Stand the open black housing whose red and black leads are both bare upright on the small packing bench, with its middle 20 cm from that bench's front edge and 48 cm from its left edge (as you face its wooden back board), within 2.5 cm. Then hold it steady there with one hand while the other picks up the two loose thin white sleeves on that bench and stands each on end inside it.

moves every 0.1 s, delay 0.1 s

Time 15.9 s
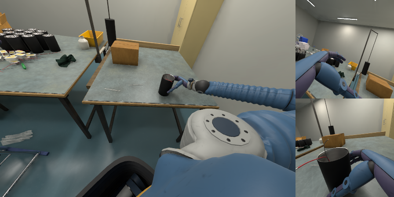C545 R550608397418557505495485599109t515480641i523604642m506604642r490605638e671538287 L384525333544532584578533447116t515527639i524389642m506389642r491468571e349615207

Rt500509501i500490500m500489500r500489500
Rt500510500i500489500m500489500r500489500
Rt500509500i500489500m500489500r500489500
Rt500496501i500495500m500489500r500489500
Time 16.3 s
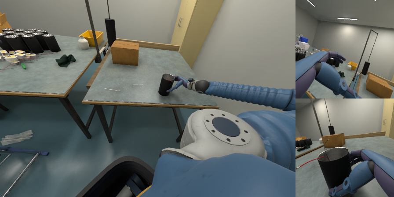C545 R550608397418557505495485599087t515490642i523593642m506591642r490591638e671538287 L384525333544532584578533447116t515527639i524389642m506389642r491468571e349615207

Rt500498500i500498500m501500500r500497500
Rt500505500i500497500m500501499
Rt500514500i500495500m500500499
Rt501516502i499492500m500496499
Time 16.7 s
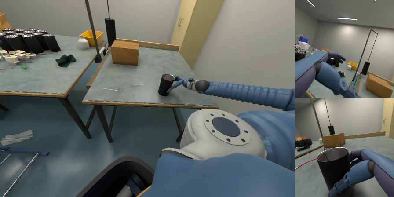C545 R550608397418557505495485599093t514484640i523593642m506591642r490586638e671538287 L384525333544532584578533447116t515527639i524389642m506389642r491468571e349615207

Ri499489500
Rt502511503i499487500m500493499
Rt501511503
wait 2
R500495499 L503502501499501501500t500497501i500504500m500503500
R499492500 L506506505498503503500t500494502i500507500m500507500
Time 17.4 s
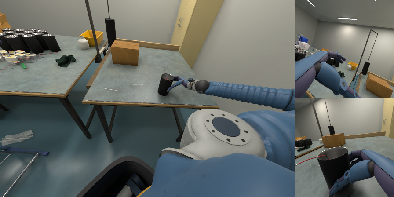C545 R550608397418557505495485599090t515489641i523595642m506592642r490587638e671538287 L384525333544532584578533447116t515527639i524389642m506389642r491468571e349615207

R496489502 L510512511496505506500t500491502i500510500m500510500
R492488504t501510502i500487499m500493500r500499500 L514517515494507509500t500489502i500510500m500511500
R486489508t500510505i500487499m500495500r500497500 L518523520493510511500t500490503i500511500m500511500
R481490512t500505502i500493500m500498501r500495500 L521526523492511512500t500490502i500511500m500511500
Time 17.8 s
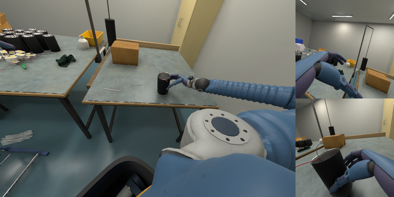C545 R548605398418557505495485599076t515495642i523587642m506585641r490586638e671536288 L388531338546540579571536440105t515519641i524400642m506399642r491468571e349613208

R475494516t499503500i500496500r500495500 L522528525491511512500t500488500i500511500m500511500
R471497519t499502498r500496500 L522528525491511513500t500489499i500510500m500511500
R472500518t499505500m500499500 L523528525491511513500t500493499i500510500m500511500
R477503515r500498500e493529528 L523527524491511513500i500511500m500511500
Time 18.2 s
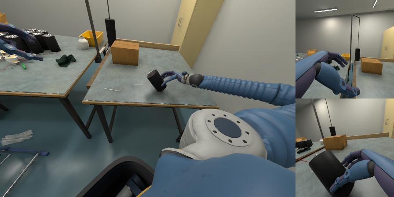C545 R538602405418557504495485599072t516495643i523582642m506583642r490581638e669544299 L398545348549559565553539425075t515504643i524413642m506413642r491468571e347608213

R484505511t500503501i500499500m500498500r500501500e494523521 L523527524491511513500t500497498i500511500m500511500
R489506506t500501500r500499500 L522526523492511512500t500495498i500511500m500511500
Rr500499500 L514517514495507507500t500495500i500511500m500511500
R498499499 Lt500493501i500511500m500511500
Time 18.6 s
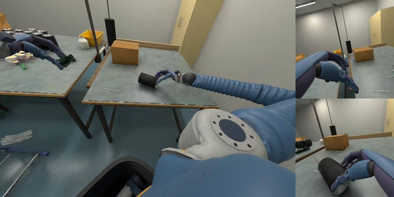C545 R530605410418557505495485599067t515499644i523581642m506582642r490581638e667553308 L408559358546575548532536412058t515500643i524427642m506427642r491468571e348601222

Rr500499500 L499497498500500501500t500491501i500505500m500505500
Lt500490501i500505500m500505500
Lt500489501i500504500
Rr500499500 Lt500489501
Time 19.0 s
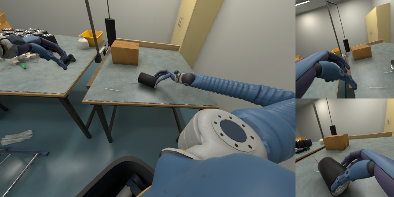C545 R530605410418557505495484599067t514499643i523581642m506581642r490579638e667554308 L409560359545577545529536411039t515491644i524436642m506437642r491468571e348600223

Lt500499500i500501500
Lt500492500i499505498m500505498r500500498
Rt501504501i500497500m500496500 Lt500499500i499500500m500501500r501500500
Rr500499500 Lt500495500i500499500
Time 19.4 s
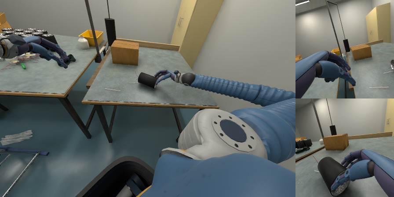C545 R530606410418557505495484599067t514499643i523581642m506581642r490579638e667554308 L409560359545577545529536411029t515483645i524440642m506439642r491468571e348600223

Ri500498500 Lt500497500i500499500m501500500r500500501
R501496499t500495500i500507501m500505500r500507501 Lt500499499i501499500m500499500
R503494498t501484499i500522502m500519501r500520501 Lt500498500i500501500m500501500
R506491498t501475496i500530500m500525501r500531500 Li500499501m500499501
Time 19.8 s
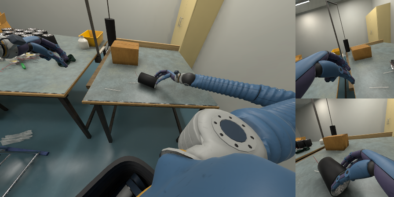C545 R530605410418557505495484599064t515500644i523579642m506580642r490579638e667553308 L409560359545577545529536411022t515478644i524441642m506441641r491468571e348600223

R507488498i500524499m500524499r500525499 Lt499500500
R506486499500501498500t500486495r500514498 Lm500499500
R504485499499502496500
R500484499498503493500t500497499
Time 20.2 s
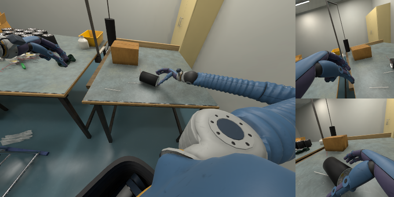C545 R533601410419558505496485599116t515476640i523610643m506609642r490611638e667547306 L409560359545577546529536411022t515477644i524440642m506440642r491468571e348600223

R495483500497504490500
R489484502497505487500
R485485502496506485500
R483485501496506484500m500501500
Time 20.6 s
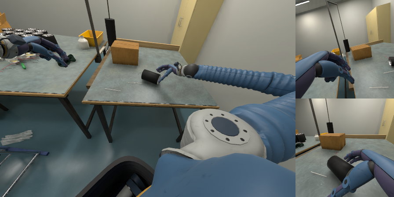C545 R531596411428569507500489599116t515473639i523611643m506610642r490612637e665537310 L409560359545577546529536411022t515477644i524440642m506440642r491468571e348600224

R483484501496506484500
R484485501496506484500
R484486502496506484500
R483488502496507484500
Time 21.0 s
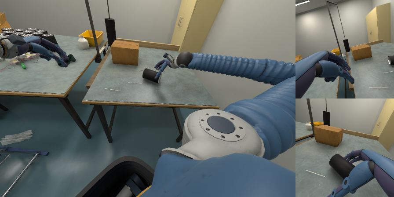C545 R526591412447584508507495600116t515473639i523611643m506611642r490612637e659532323 L409560359545577545529536411022t515477644i524440642m506440642r491468571e348600223

R484491502496507484500
R485496503496506483500
R486500503496506483500
R486505503496506484500
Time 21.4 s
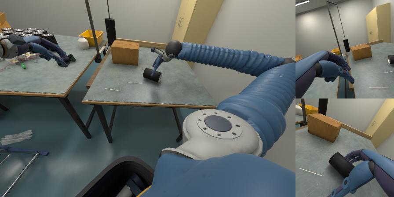C545 R521589413466594507515499599116t515473639i523611643m506611642r490612637e649535342 L409560359545577545529536411022t515477644i524440642m506440642r491468571e348600223

R487507504496506484500
R487509504496506483500
R487509504496507484500
R488508503496506485500
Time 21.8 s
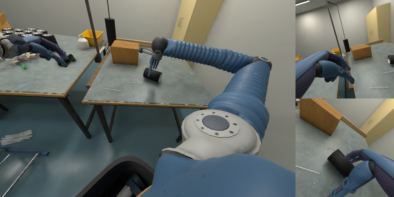C545 R516592415493600502526500597116t515473639i523611643m506611642r490612637e634543360 L409560359545577545529536411022t515477644i524440642m506440642r491468571e348600223

R491506503497505487500
R493504502498503491500
R495502500499502494500
R498500500
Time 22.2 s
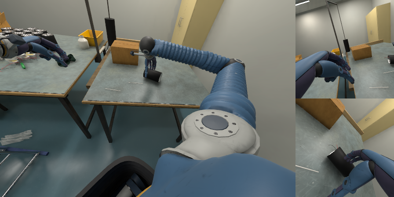C545 R513596416510599496533500594116t515473639i523611643m506611642r490612637e622552372 L409560359545577545529536411022t515477644i524440642m506440642r491468571e348600223

hold
hold
hold
R502498502
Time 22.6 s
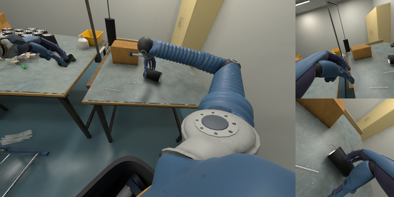C545 R513596417513599496534500594116t515473639i523611643m506611642r490612637e620554373 L409560359545577546529536411022t515477644i524440642m506440642r491468571e348600223

R504498507
R507499515
R510499521500500500500
R513498527
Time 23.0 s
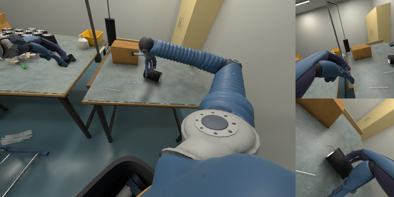C545 R514597420513599496534500594116t515473639i523611643m506611642r490612637e620553373 L409560359545577545529536411022t515477644i524440642m506440642r491468571e348600223

R513498530500500500500
R512499528
R511499523
R508498516
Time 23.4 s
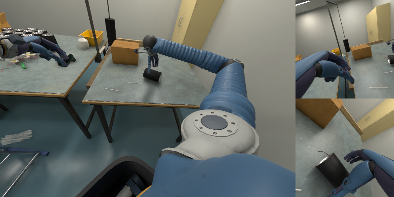C545 R520597434513599495534501594116t515473639i523611643m506611642r490612637e622552371 L409560359545577545529536411022t515477644i524440642m506440642r491468571e348600223

R506498510
R503498504
hold
hold
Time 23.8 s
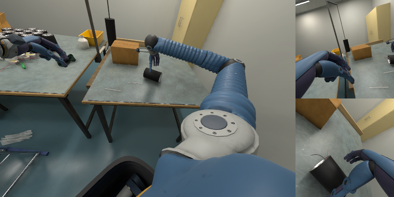C545 R522597438513599495534500594116t515473639i523611643m506611642r490612637e622552371 L409560359545577546529536411022t515477644i524440642m506440642r491468571e348600223

R500501499t500502501i500499500m500498500r500498500
R500505499m500499500r500497500
R500511499500501500500t500509503i500495501m500497500
R500517499t500501500i500498499
R500521499i500499499
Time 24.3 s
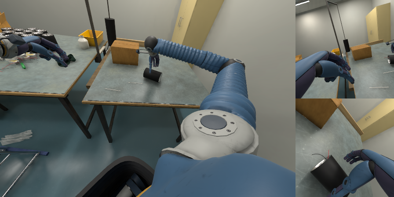C545 R522599438513599495534500594116t515475639i523610643m506610642r490609637e622552371 L409560359545577546529536411022t515477644i524440642m506440642r491468571e348600223

R500522499i500501499
R500519499
R500515499
R500510499
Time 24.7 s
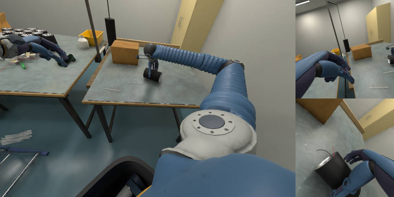C545 R522610439513599495534500594116t515476639i523608642m506608642r490609637e622553371 L409560359545577545529536411022t515477644i524440642m506440642r491468571e348600223

R500505499
R500501498
hold
hold
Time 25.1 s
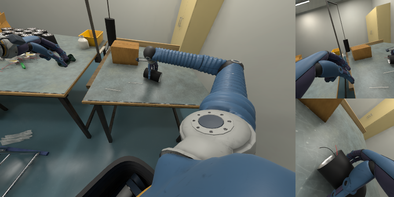C545 R522614438513599495534500594116t515476639i523608642m506608642r490609637e622553371 L409560359545577545529536411022t515477644i524440642m506440642r491468571e348600223

hold
Rt500506502i500498500m500498500r500498500
Rt500510502i500494500m500495500r500495500
Rt499512504i500491500m500492500r500491500
Rt499511502i500490500m500490500r500490500
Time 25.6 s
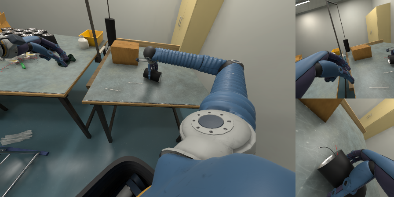C545 R522614438513599495534500594106t515483641i523604642m506605642r490605637e622553371 L409560359545577545529536411022t515477644i524440642m506440642r491468571e348600223

Rt500510500i500490500m500489500r500489500
Rt500506498i500489500m500489500r500489500
Rt500503498i500499500m500489500r500489500
Rt500501503i500498500m499500500r500496500
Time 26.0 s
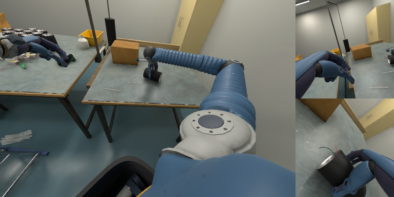C545 R522614438513599495534500594086t515493642i523594642m506594642r490593637e622553371 L409560359545577545529536411022t515477644i524440642m506440642r491468571e348600223

R500497499t501506502i500496500m500501500
Rt501516501i499490500m500500499r500499500
Rt502523500i499489500m500497499r500499500
Rt502524504m500495500r500499500
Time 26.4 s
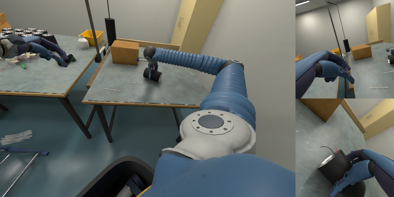C545 R522613438513599495534500594096t514484640i523595642m506595642r490593637e622553371 L409560359545577546529536411022t515477644i524440642m506440642r491468571e348600223

Rt500522505i500483500m500492500r500498500
Ri500482500m500491500
Rt499512498i499483499m500491499r500495500
Rt500514499r500497500
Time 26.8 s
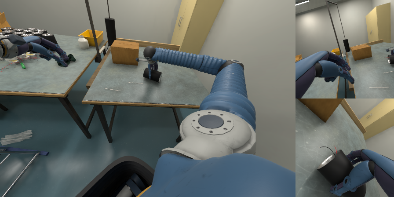C545 R522614439513599495534500594083t515495644i523593642m506593642r490594637e622553371 L409560359545577545529535411022t515477644i524440642m506440642r491468571e348600223

Rt501516500r500497500
Rt502518501i499488500m500495500r500498500
hold
hold
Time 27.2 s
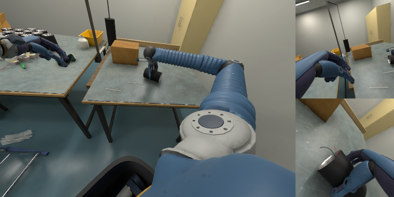C545 R522614438513599495534500594084t514493642i523591642m506591642r490591637e622553371 L409560359545577546529536411022t515477644i524440642m506440642r491468571e348600223

R500494499
R500490499501500502500
R501483498501499504500
R502478498501499505500
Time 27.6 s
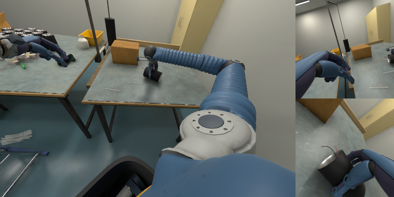C545 R522612438511599496534500594083t515494642i523592642m506592643r489591638e623553370 L409560359545577545529536411022t515477644i524440642m506440642r491468571e348600223

R502474497501499507500
R502473496502498509500
R503476492502497512500
R504481490502497514500e523487479
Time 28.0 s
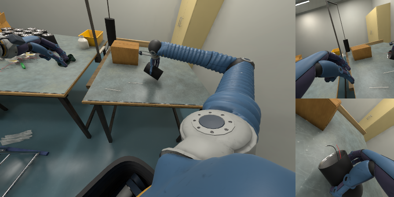C545 R522603438502600498532502595083t515494642i523592642m506592643r489592638e628548366 L409560359545577546529536411022t515477644i524440642m506440642r491468571e348600223

R506487487502497515500e526484474
R506491485503497517500e527481470
R507494483503496517500e526480468
R507494484503496518500e525484467
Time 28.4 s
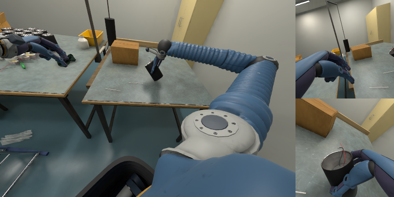C545 R523598433477597502526505596083t515494642i523592642m506592643r489591637e639540354 L409560359545577545529536411022t515477644i524440642m506440642r491468571e348600223

R507494484503496518500i499486499m500493498r500498500
R506495483502496518500
R506495484502496518500
R506495484503496518500
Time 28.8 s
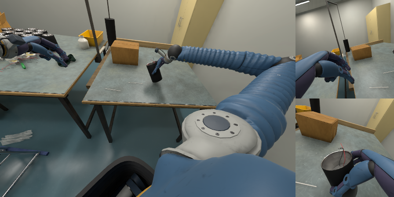C545 R524597427455589503519506598083t515494642i523592642m506592642r489590637e650533340 L409560359545577546529536411022t515477644i524440642m506440642r491468571e348600223

R507496484503496518500
R506497485503496518500
R506499487503496518500
R505501488503496518500
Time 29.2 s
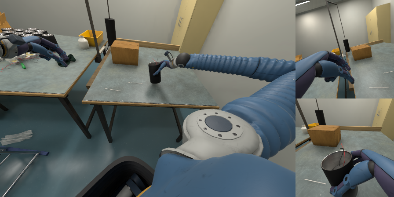C545 R525595421430572504511506599083t515494642i523592642m506592642r489590637e657531326 L409560359545577546529536411022t515477644i524440642m506440642r491468571e348600223

R504503489502496517500
R504505490502496517500
R504506491503497518500
R504506491503497518500
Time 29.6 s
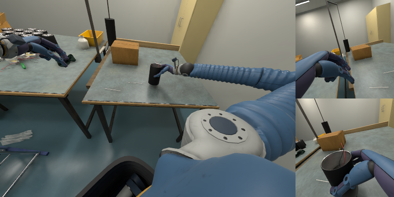C545 R526596417416554501504504600083t515494642i523592642m506592642r489590637e662537318 L409560359545577546529536411022t515477644i524440642m506440642r491468571e348600223

R503505490503496518500
R503506491503496517500
R502506492502497515500
R501504493502497513500
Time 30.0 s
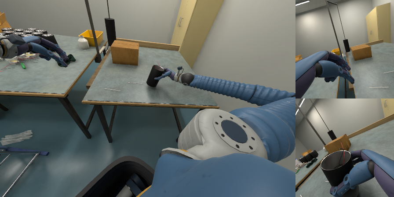C545 R526598413404527498498499600083t514494642i523592642m506592642r489590637e666556310 L409560359545577546529536411022t515477644i524440642m506440642r491468571e348600223

R502502494502498510500
R502501496501498507500
Rt503517501
R500498499500500501500
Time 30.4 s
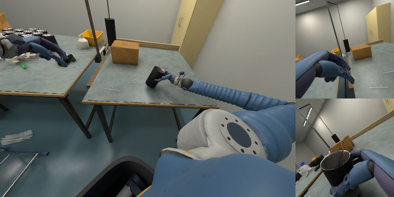C545 R527599411401515496495497600083t514494642i523592642m506592642r489590637e666566308 L409560359545577546529536411022t515477644i524440642m506440642r491468571e348600223

hold
hold
R500497498500500498500t500517502
R500498498501500496500
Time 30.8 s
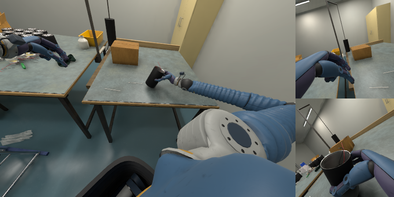C545 R527600411401515496495497600083t516494642i523592642m506592642r489590637e666567308 L409560359545577545529536411022t515477644i524440642m506440642r491468571e348600223

R500498499502500492500
R500498499502500489500
R499498499502500486500
R499498499502500484500
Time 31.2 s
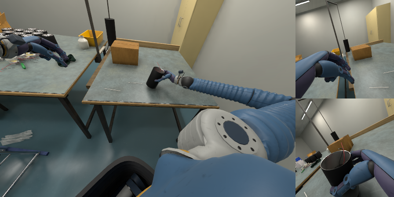C545 R527601411404528496495495600083t515494642i523592642m506592642r489590637e666560309 L409560359545577546529536411022t515477644i524440642m506440642r491468571e348600223

R499498499502500485500
R499500498501500488500
R500501499501500493500
R501501499501500496500
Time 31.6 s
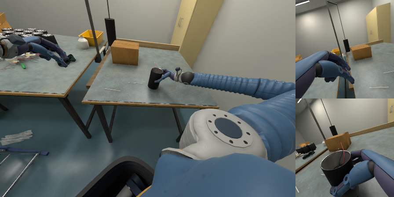C545 R527602411411546497494495600083t515494642i523592642m506592642r489590637e665546313 L409560359545577546529536411022t515477644i524440642m506440642r491468571e348600223

R501501499
R501501499
R500500499
R500500499
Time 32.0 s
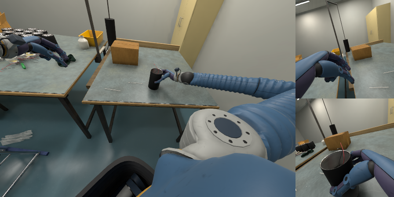C545 R527604411412548497494494600083t515494642i523592642m506592642r489590637e665545314 L409560359545577546529536411022t515477644i524440642m506440642r491468571e348600223

hold
R501499499
hold
hold
R500497499500500500500
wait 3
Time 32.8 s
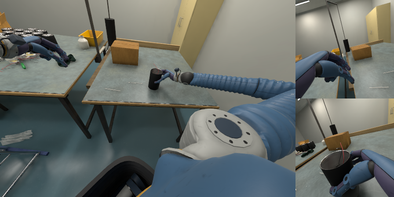C545 R527604411412548497493494600083t515494642i523592642m506592642r489590637e665545314 L409560359545577545529536411022t515477644i524440642m506440642r491468571e348600223

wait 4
Rt500509502i499491500m500495500
R501499499t500503501i500497500m500499500r500499500
Rt500500498i500501500m500501500r500501500
Rt500506500i500498500
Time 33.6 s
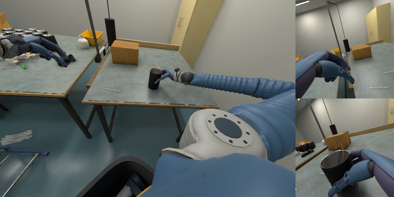C545 R527604411412548497493494600096t516484640i523596642m506596642r489592638e665545314 L409560359545577546529536411022t515477644i524440642m506440642r491468571e348600224

Ri500497500m500498499r500499500
Rt499508503i500497500m500498500r500499500
Rt498503500i500501500m500502500r500504500
hold
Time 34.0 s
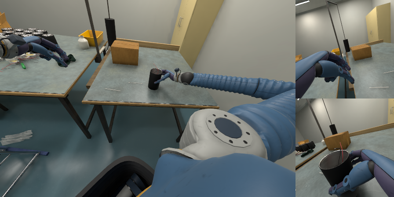C545 R527604411412548497494494600088t516492643i523595642m506595642r489592637e665545314 L409560359545577545529536411022t515477644i524440642m506440642r491468571e348600223

Ri500503500m500503500
Rt500499499r500503500
Rt501501499
Rt501499497
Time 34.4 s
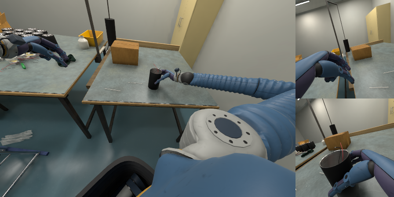C545 R527604411412548497494494600096t515487644i523598642m506598642r489598638e665545314 L409560359545577546529536411022t515477644i524440642m506440642r491468571e348600223

Rt500497497
Rt500498499
Rt500499501
hold
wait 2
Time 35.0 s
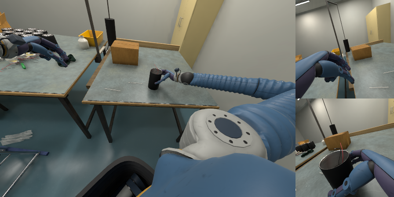C545 R527604411412548497494494600099t515484641i523598642m506598642r489599638e665545314 L409560359545577546529536411022t515477644i524440642m506440642r491468571e348600223

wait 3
R501498499500500499500
R501499499501500498500
R502500499502501498500
R503501499503501497500
